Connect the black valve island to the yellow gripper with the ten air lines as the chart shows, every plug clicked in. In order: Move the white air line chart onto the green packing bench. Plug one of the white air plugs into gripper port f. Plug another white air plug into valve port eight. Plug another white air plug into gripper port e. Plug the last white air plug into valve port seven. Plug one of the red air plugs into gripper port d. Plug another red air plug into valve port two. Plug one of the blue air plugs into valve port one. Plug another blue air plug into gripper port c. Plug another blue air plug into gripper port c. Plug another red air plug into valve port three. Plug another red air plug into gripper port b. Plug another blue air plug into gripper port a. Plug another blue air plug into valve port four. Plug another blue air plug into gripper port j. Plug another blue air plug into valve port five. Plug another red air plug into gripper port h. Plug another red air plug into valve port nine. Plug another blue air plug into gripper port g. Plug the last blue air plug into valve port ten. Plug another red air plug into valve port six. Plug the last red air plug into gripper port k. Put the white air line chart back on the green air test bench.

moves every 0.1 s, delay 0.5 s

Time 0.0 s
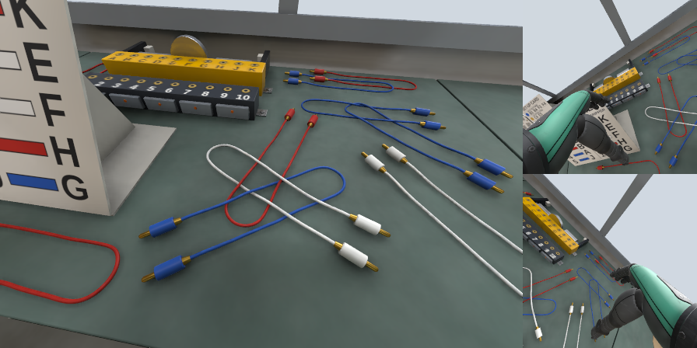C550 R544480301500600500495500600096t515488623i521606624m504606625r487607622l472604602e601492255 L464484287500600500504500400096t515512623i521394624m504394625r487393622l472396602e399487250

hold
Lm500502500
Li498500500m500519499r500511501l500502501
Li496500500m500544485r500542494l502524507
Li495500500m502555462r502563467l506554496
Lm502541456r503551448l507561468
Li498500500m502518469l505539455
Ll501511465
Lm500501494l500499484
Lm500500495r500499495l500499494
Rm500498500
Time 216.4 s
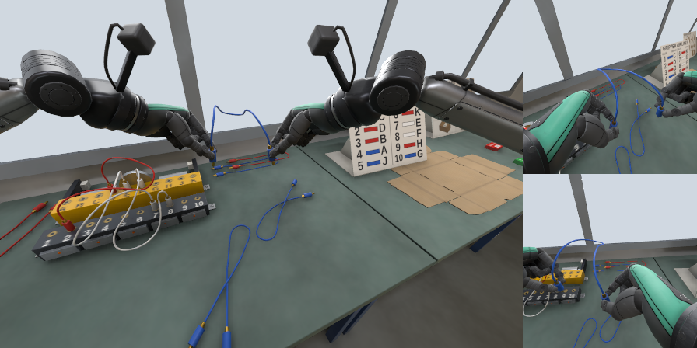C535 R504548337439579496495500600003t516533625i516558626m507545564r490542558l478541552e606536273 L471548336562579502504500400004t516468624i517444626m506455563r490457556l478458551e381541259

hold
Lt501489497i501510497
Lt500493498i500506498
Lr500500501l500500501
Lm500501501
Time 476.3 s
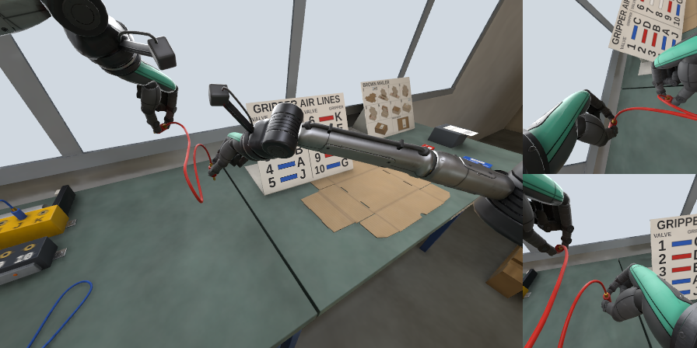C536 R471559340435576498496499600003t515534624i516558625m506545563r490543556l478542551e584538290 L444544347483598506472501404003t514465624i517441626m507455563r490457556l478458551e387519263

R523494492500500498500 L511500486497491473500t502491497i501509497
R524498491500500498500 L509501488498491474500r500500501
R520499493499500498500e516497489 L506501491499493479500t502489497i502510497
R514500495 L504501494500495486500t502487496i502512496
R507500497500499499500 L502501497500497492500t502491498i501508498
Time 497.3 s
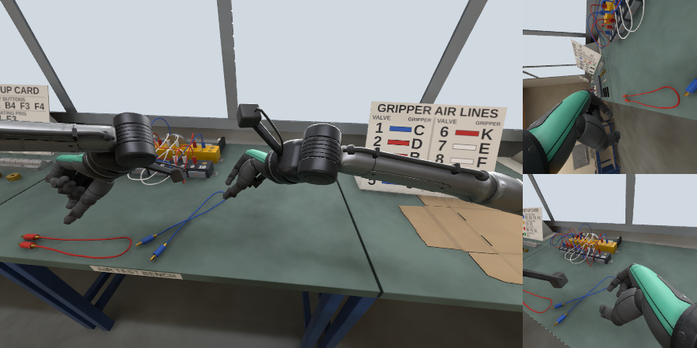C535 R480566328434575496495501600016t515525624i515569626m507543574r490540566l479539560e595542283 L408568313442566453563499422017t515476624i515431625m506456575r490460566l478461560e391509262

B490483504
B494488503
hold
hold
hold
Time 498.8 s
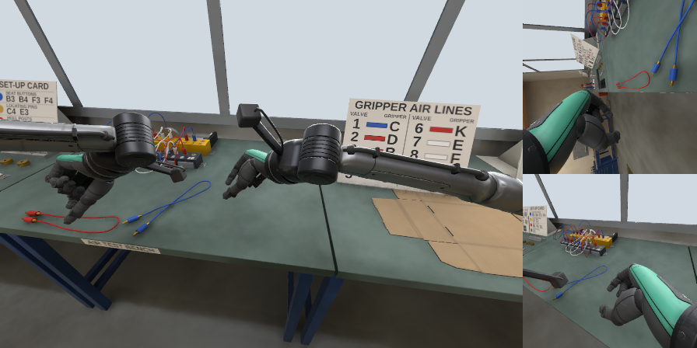C535 R480566328434575496495501600016t515525624i515569626m507543574r490540566l479539560e595542283 L408568313442566452563499422017t515476624i515431625m506456575r490460566l478461560e391509262

R500516544 L499533545e526517528
R501520539e491504505 L499540536501501500500e523521524
R501524532e487508506 L500543526
R500521521e490509504 L500535515
R500515511 L500524507
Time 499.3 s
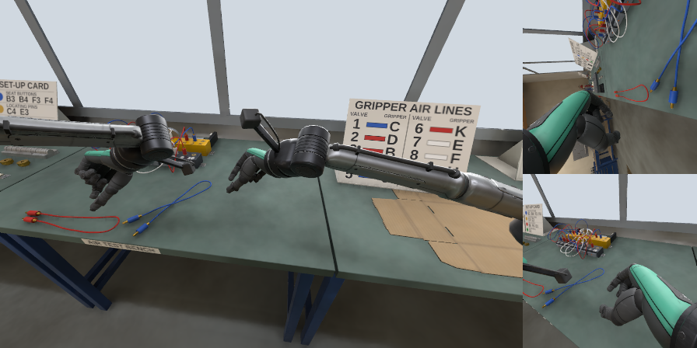C535 R480572342434575496495501600016t515525624i515569626m507543574r490540566l479539560e591545285 L407576330442566452563498423017t515476624i515431625m506456575r490460566l478461560e400513273

R500508504 L499512501
L500504500
hold
hold
R500500500 L501508499501502500500
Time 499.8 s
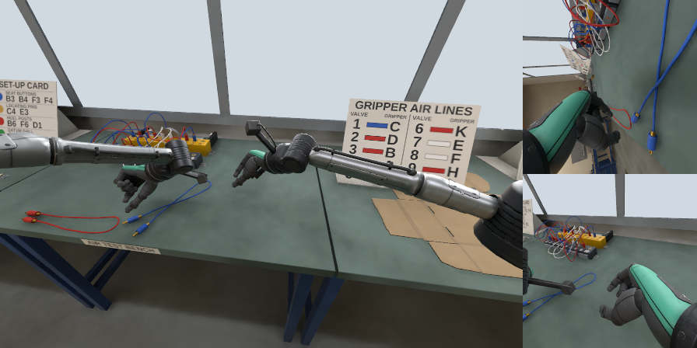C535 R480582357434575495494501600016t515525624i515569626m507543574r490540566l479539560e586548288 L407593343442566452563499422017t515476624i515431625m506456575r490460566l478461560e409522282

L501517499501504500500
L501522499500504500500
L501520500
L501516499500501500500e498513501
L500511499e497511500
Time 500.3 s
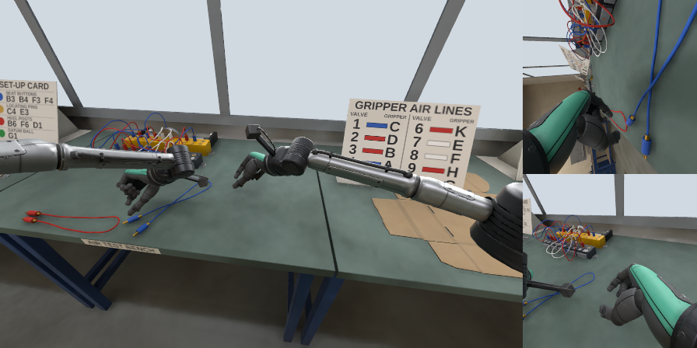C535 R480584358434575496495501600016t515525624i515569626m507543574r490540566l479539560e585549288 L407597343441567454562500421017t515476624i515431625m506456575r490460566l478461560e409524283

Le498507500
Lt501500500
hold
hold
Lt501497500i500502500
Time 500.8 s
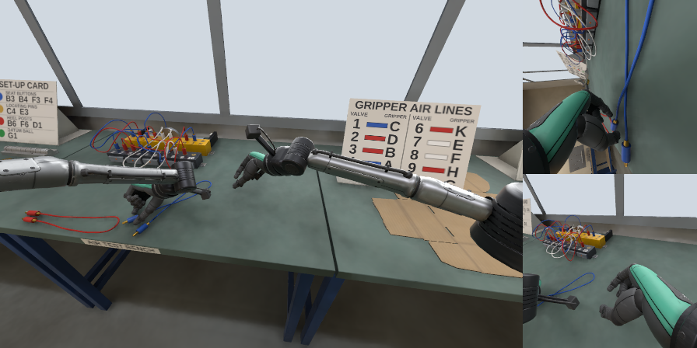C535 R480583357434575496495501600016t515525624i515569626m507543574r490540566l479539560e585549288 L408606343440566456558500419017t515476624i515431625m506456575r490460566l478461560e409529283

L499500500t501494500i500504500
hold
Lt501495500i500505500
Lt501495500i500505500
Li501505500
Lt501495500i501506500
Lt501495500i501506500
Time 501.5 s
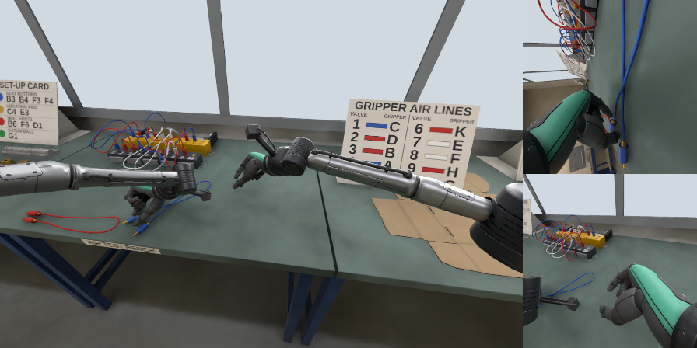C535 R480584358434575496495501600016t515525624i515569626m507543574r490540566l479539560e585549288 L408606343439566456558500419015t514474624i515432625m506456574r490460566l478461560e408531284

Lt501495500i501507500
Lt500498499i500504499
L500501499t501493498i502509497m500500499r501500499l501500499
Lt502487495i503515494m500500497r501500497l501500497
L500500499t502484494i503518493
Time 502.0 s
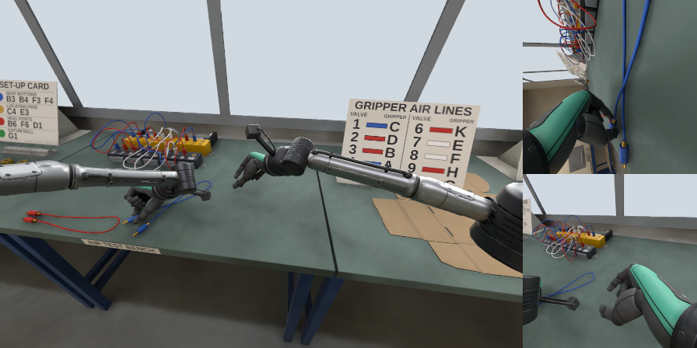C535 R480584358434575496495501600016t515525624i515569626m507543574r490540566l479539560e585549288 L407606343439567456558500419004t515467625i515438626m506457574r490460566l478461560e408531284

L501494499i503517494m500500497r500500497l501500497
L502485500500501500500t502484495m500500497r500500497l501500497
L506472502500505501500t501489496i502512496m500500497
L510462504499509503500t500493498i500508498m500500497r500500497l500500498
L517457506498514504500m500500497r499500497l500499498
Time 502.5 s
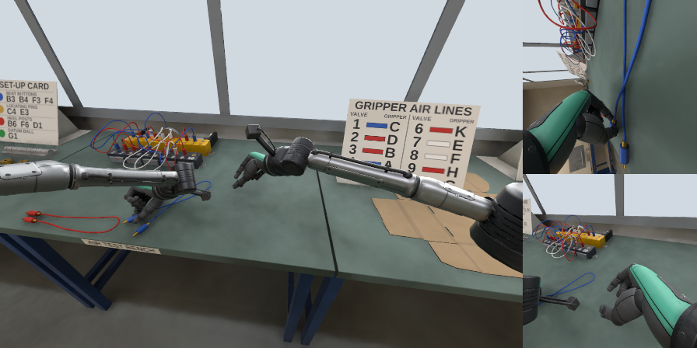C535 R480584358434575496495501600016t515525624i515569626m507543574r490540566l479539560e585549288 L407606343439567456558500419002t515465624i516440626m506456573r490460564l479461558e408531284

L521456508498518505500t501492498m500500497e504472495
L523455509497520506500i501508497m500500497r500499498l500499499
L524455509497520506500
L523455509498520506500
L522455509499520506500m500499499r499498499l500499500
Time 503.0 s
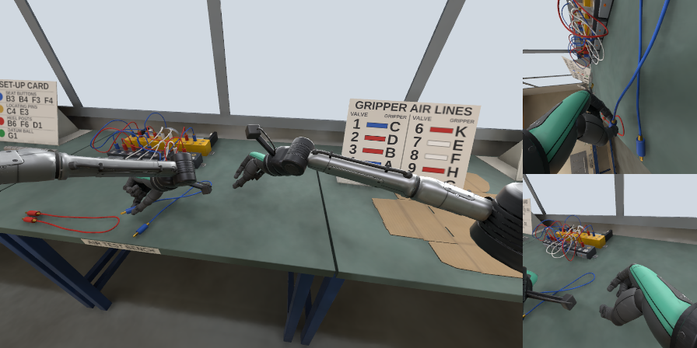C535 R480583358434575496495501600016t515525624i515569626m507543574r490540566l479539560e585549288 L411593345434564462550501414002t515465624i515440626m507456568r491460560l479461554e407523281

L522455508500519506500e500477488
L522455508500519506500e500477487
L521454508501519506500e497480486
L520454507501519505500t501491498i502509498e496482486
R500501500 L520455507501519505500t501489497i502510497l500500499e496484486
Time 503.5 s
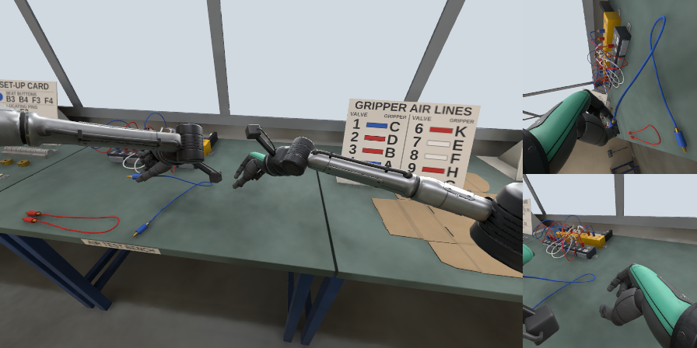C535 R480584358433575496495501600016t515525624i515569626m507543574r490540566l479539560e585549288 L422569351418555487515500401002t515466624i516440626m507456565r491459558l479460553e408510277

R500502500 L520454508501519505500t501491497i502509497m500500499e496486486
L519455507501518505500t501490497i501511497r500499499e495488486
R500501500 L517455507501517505500t501488496i501512496e496489487
R500501500 L514455505502514504500t501487496i501514495e497490489
R500502500 L511455504502512503500t501485495i502515494e498491490
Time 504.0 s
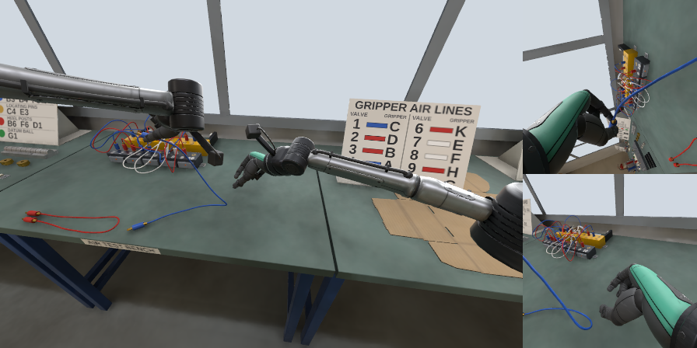C535 R480584358433575496495501600016t515525624i515569626m507543574r490540566l479539560e585549288 L433547356413547515483500401003t515466624i516440626m507455564r490458557l478459552e408501272

L510455504502510503500t502483494i503516494m500500499r500500499e499491490
R500502500 L509457504502509502500
R501502500 L508460503501508501500e499500499
R501502500 L505464502501506501500e499502501
R500502500 L502470501
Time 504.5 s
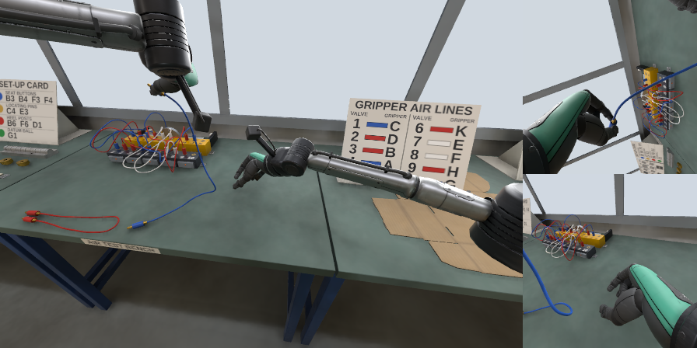C535 R480584358434575496495501600016t515525624i515569626m507543574r490540566l479539560e585549288 L443520361419538545451499413002t515465624i516441626m507455563r490457557l478459551e406493264

R500502500 L501473500
L501476500500501500500t502486496i502514495
R501501500 L501476500t501491497i501509497l500499499
R500502500 L500477499t501492498i501507498m500500501
R500502500 L500477499r500500501l501500500
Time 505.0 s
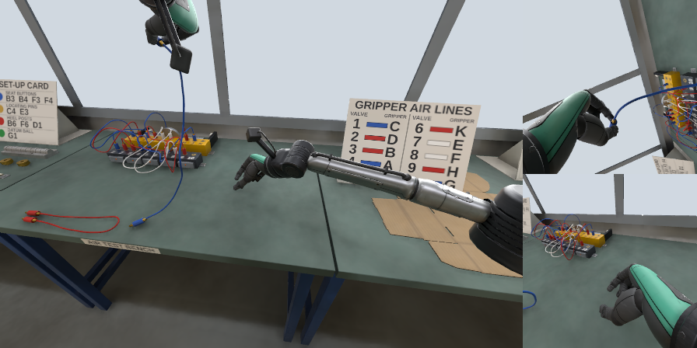C535 R480585358434575496495501600016t515525624i515569626m507543574r490540566l479539560e585550288 L447498363425535557439500420002t515465624i516441626m507455562r490457556l478459551e407491262

R500501500 L500478500l501501501
R500501500 L500480500m500500501e508493498
L500485499
L500489499501500501500
R500500500
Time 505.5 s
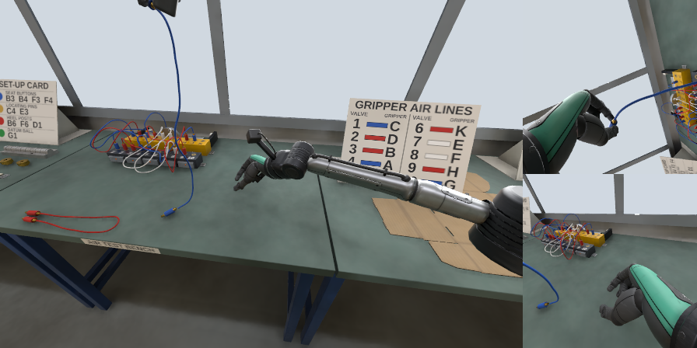C535 R480586358434575496495501600016t515525624i515569626m507543574r490540566l479539560e585550288 L448486363426535557439500421003t515465624i516440626m507455563r490457556l478458551e409489262

hold
hold
hold
hold
hold
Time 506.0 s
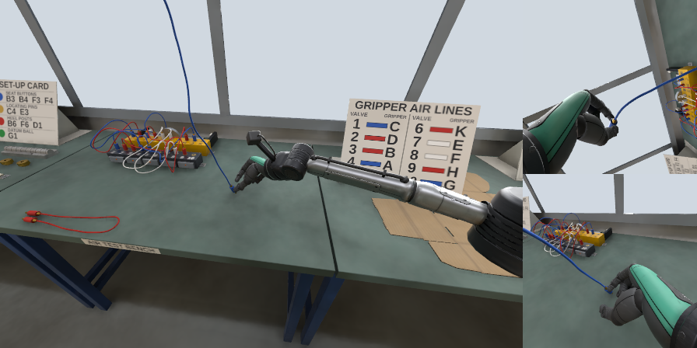C535 R480587358433575496495501600016t515525624i515569626m507543574r490540566l479539560e585550288 L448477364425534558439500421003t515465624i516440626m507455564r490457557l478459552e413487262

L500499499
R501499499
hold
hold
hold
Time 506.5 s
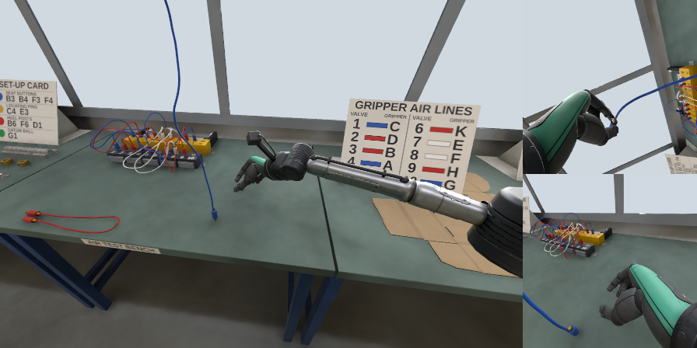C535 R480587358433575496495501600016t515525624i515569626m507543574r490540566l479539560e585550288 L448477364425533558439500421003t515465624i516440626m507455564r490457557l478459552e413487262

hold
hold
hold
hold
hold
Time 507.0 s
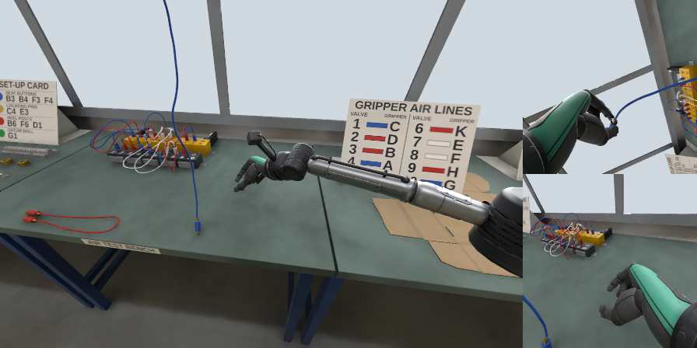C535 R480587358433575496495501600016t515525624i515569626m507543574r490540566l479539560e585550288 L448477363425533558439500421003t515465624i516440626m507455564r490457557l478459552e413487262

hold
hold
hold
hold
hold
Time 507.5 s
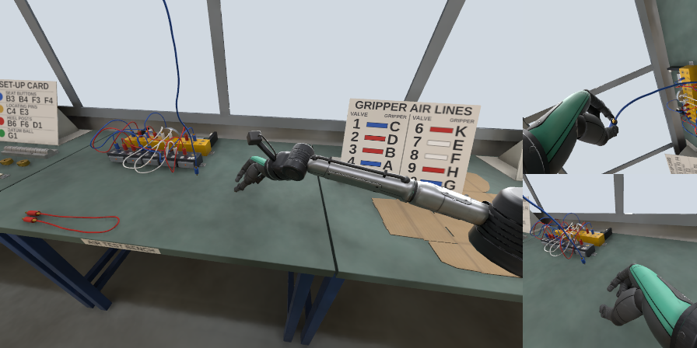C535 R480587358433575496495501600016t515525624i515569626m507543574r490540566l479539560e585550288 L448477363425533558439500421003t515465624i516440626m507455564r490457557l478459552e413487262

hold
hold
hold
hold
hold
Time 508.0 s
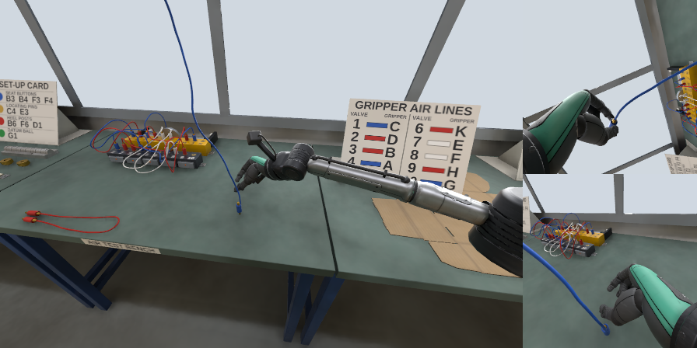C535 R480587358433575496495501600016t515525624i515569626m507543574r490540566l479539560e585550288 L448477363425534558439500421003t515465624i516440626m507455564r490457557l478459552e413487262

hold
hold
hold
Lt502492498
hold
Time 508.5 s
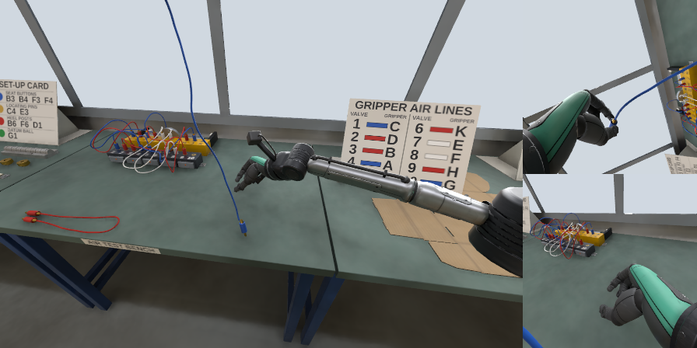C535 R480587358433575496495501600016t515525624i515569626m507543574r490540566l479539560e585550288 L448477363425534558439500421003t515465624i516440626m507455564r490457557l478459552e413487262

hold
hold
hold
hold
hold
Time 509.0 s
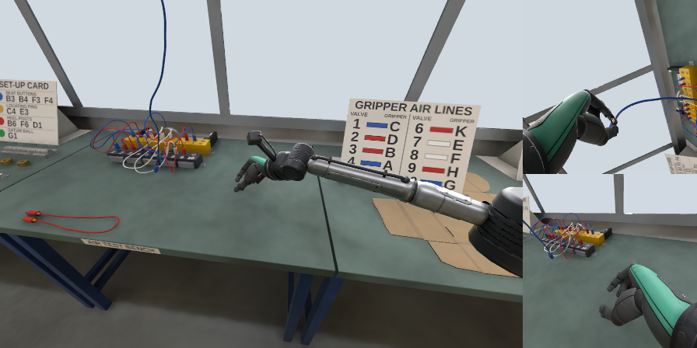C535 R480587358433575496495501600016t515525624i515569626m507543574r490540566l479539560e585550288 L448477363425533558439500421003t516465625i516440626m507455564r490457557l478459552e413487262

hold
hold
hold
hold
hold
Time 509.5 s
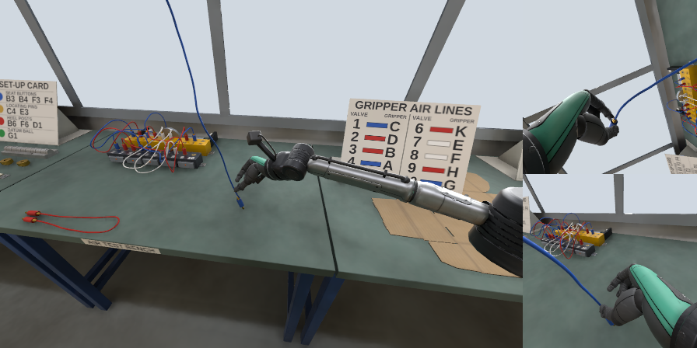C535 R480587358433575496495501600017t515525624i515569626m507543574r490540566l479539560e585550288 L448477363425533558439500421003t516465625i516440626m507455564r490457557l478459552e413487262

hold
hold
hold
hold
hold
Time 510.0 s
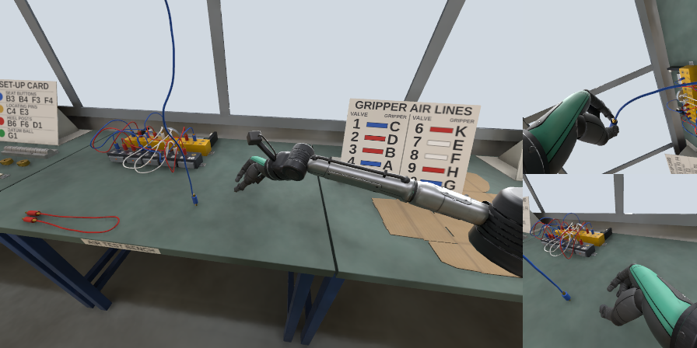C535 R480587358433575496495501600017t515525624i515569626m507543574r490540566l479539560e585550288 L448477363425534558439500421003t516465625i516440626m507455564r490457557l478459552e413487262

hold
hold
hold
hold
hold
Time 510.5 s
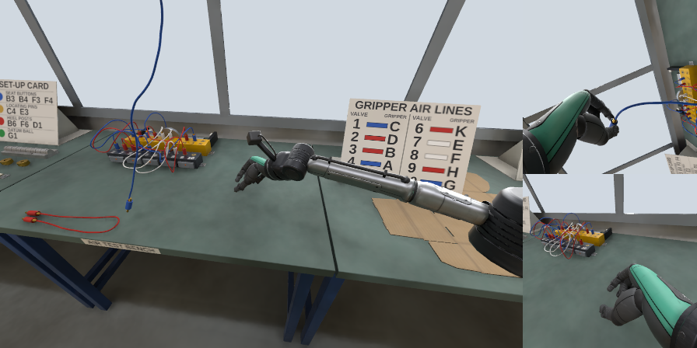C535 R480587358433575496495501600017t515525624i515569626m507543574r490540566l479539560e585550288 L448477363425533558439500421003t516465625i516440626m507455564r490457557l478459552e413487262

hold
hold
hold
hold
hold
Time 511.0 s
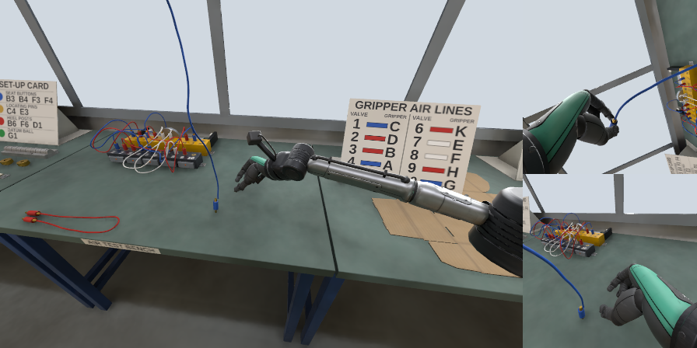C535 R480587358433575496495501600017t515525624i515569626m507543574r490540566l479539560e585550288 L448477363425534558439500421003t516465625i516440626m507455564r490457557l478459552e413487262

Lt500492497
hold
hold
hold
hold
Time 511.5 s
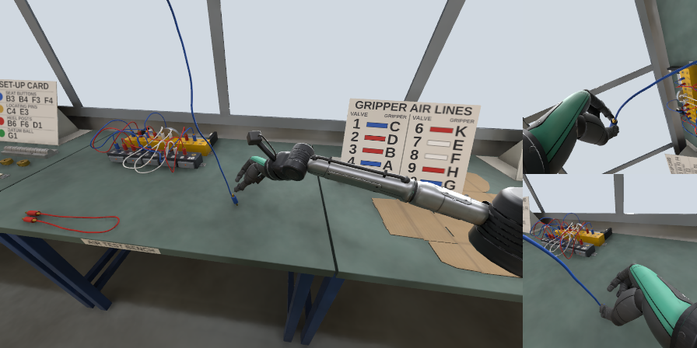C535 R480587358433575496495501600017t515525624i515569626m507543574r490540566l479539560e585550288 L448477363425534558439500421003t516465625i516440626m507455564r490457557l478459552e413487262

hold
hold
hold
hold
hold
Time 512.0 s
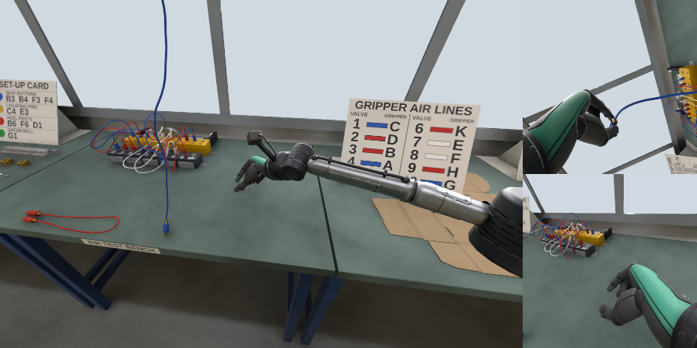C535 R480587358433575496495501600017t515525624i515569626m507543574r490540566l479539560e585550288 L448477363425533558439500421003t516465624i516440626m507455564r490457557l478459552e413487262

hold
hold
hold
hold
hold
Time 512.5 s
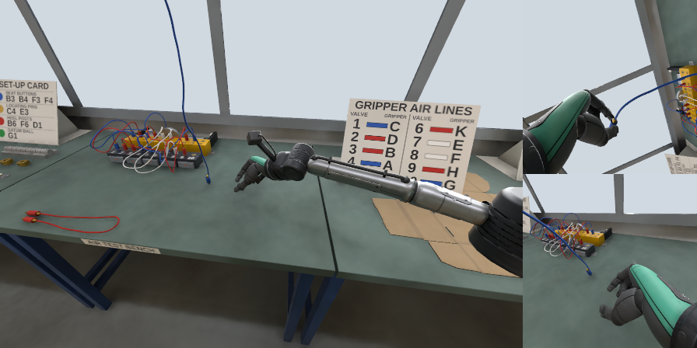C535 R480587358433575496495501600017t515525624i515569626m507543574r490540566l479539560e585550288 L448477363425533558439500421003t516465624i516440626m507455564r490457557l478459552e413487262

hold
hold
hold
hold
hold
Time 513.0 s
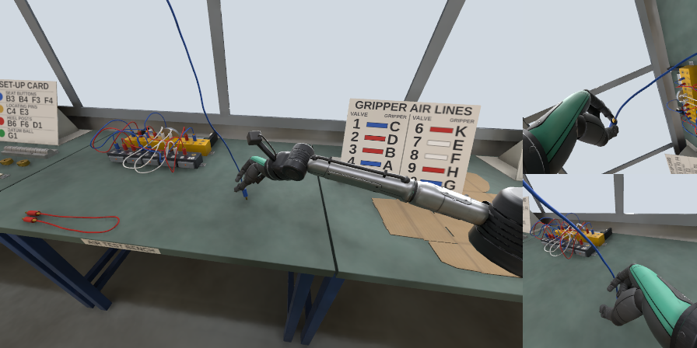C535 R480587358433575496495501600016t515525624i515569626m507543574r490540566l479539560e585550288 L448477363425533558439500421003t516465624i516440626m507455564r490457557l478459552e413487262

hold
hold
hold
hold
L499502500
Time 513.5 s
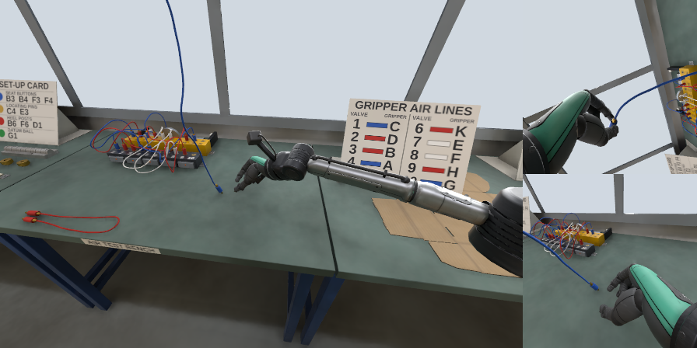C535 R480587358433575496495501600017t515525624i515569626m507543574r490540566l479539560e585550288 L448477363425533558439500421003t516465624i516440626m507455564r490457557l478459552e413487262

L499505500
hold
L500501499
hold
hold
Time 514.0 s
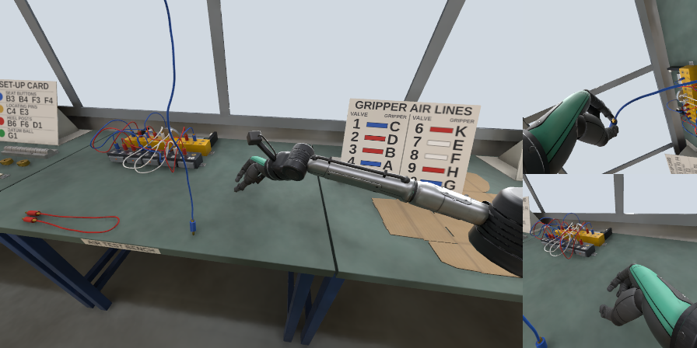C535 R480587358433575496495501600017t515525624i515569626m507543574r490540566l479539560e585550288 L448477363425533558439500421003t516465624i516440626m507455564r490457557l478459552e412487262

hold
hold
hold
hold
hold
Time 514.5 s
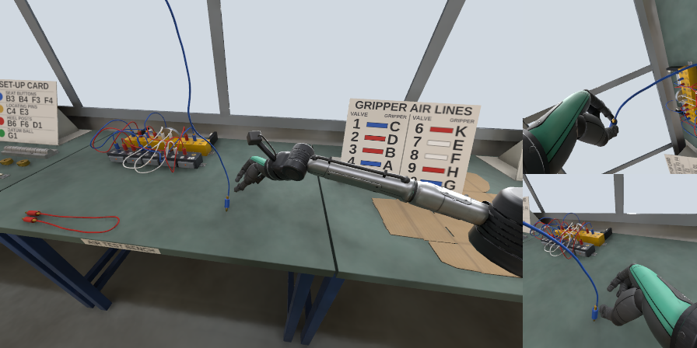C535 R480587358433575496495501600017t515525624i515569626m507543574r490540566l479539560e585550288 L448479363425533558439500421003t516465624i516440626m507455564r490457557l478459552e412487262

hold
hold
hold
hold
hold
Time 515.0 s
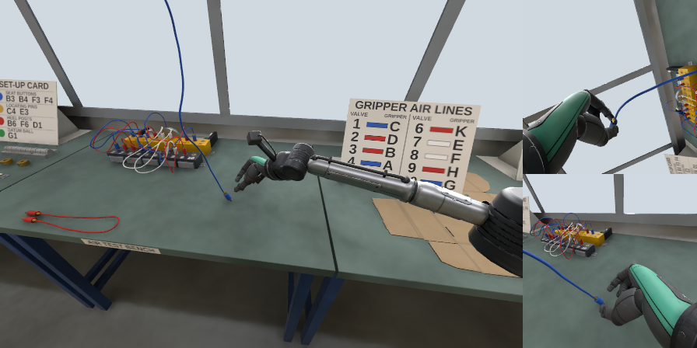C535 R480587358433575496495501600017t515525624i515569626m507543574r490540566l479539560e585550288 L447479363425534558439500421003t516465624i516440626m507455564r490457557l478459552e412487262

hold
hold
Lt500493498i501509497
hold
hold
